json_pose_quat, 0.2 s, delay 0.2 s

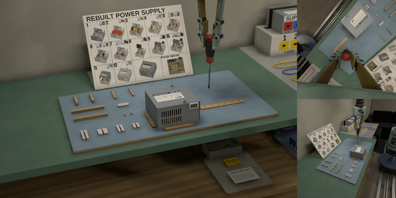R 808 -267 248, -1 -1 -100, 83 -56 -1, 30. Base. Camera 914 1263 816, 7 -89 -46, -100 -6 -3
{"arm": {"position": [0.808, -0.267, 0.248], "rotation": [0.000, -0.883, -0.469, 0.007], "gripper": 0.030}, "base": [0.000, 0.000, 0.000]}

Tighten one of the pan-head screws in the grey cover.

{"arm": {"position": [0.852, -0.245, 0.275], "rotation": [0.001, -0.745, -0.667, 0.003], "gripper": 0.021}}
